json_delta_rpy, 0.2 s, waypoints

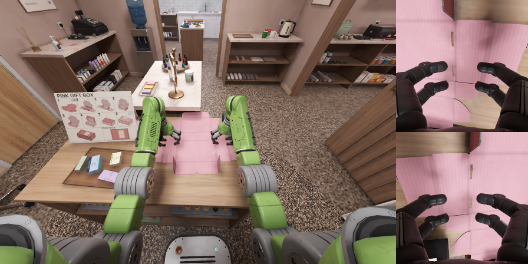R 581 -144 68, -1 13 -99, -1 99 13, 44, tips 18 -30 131, 18 30 130, -18 30 130, -18 -30 130. L 581 144 68, -1 -14 -99, -1 99 -14, 44, tips 18 30 131, 18 -30 131, -18 -30 131, -18 31 131. Base. Camera 114 -2 653, 68 -1 -73, -2 -100 0

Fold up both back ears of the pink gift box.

{"right": {"position": {"x": 39.8, "y": -10.8, "z": -20.0}, "rotation": {"roll": 0.0, "pitch": -0.8, "yaw": -0.2}, "thumb": {"thumb_x": 0.0, "thumb_y": -0.7, "thumb_z": -0.5}, "index": {"index_x": 0.0, "index_y": 0.2, "index_z": 0.1}, "middle": {"middle_x": 0.0, "middle_y": 0.2, "middle_z": 0.1}, "ring": {"ring_x": 0.0, "ring_y": 0.2, "ring_z": 0.3}}, "left": {"position": {"x": 40.2, "y": 9.2, "z": -20.0}, "rotation": {"roll": -4.5, "pitch": -1.0, "yaw": 0.5}, "grip": 0.36, "thumb": {"thumb_x": 0.0, "thumb_y": 0.9, "thumb_z": 0.0}, "index": {"index_x": 0.0, "index_y": 0.5, "index_z": -0.3}, "middle": {"middle_x": 0.0, "middle_y": 0.9, "middle_z": -0.2}, "ring": {"ring_x": 0.0, "ring_y": 0.3, "ring_z": 0.1}}, "base": {"forward": -0.5, "left": 0.0, "turn_left": 0.0}}
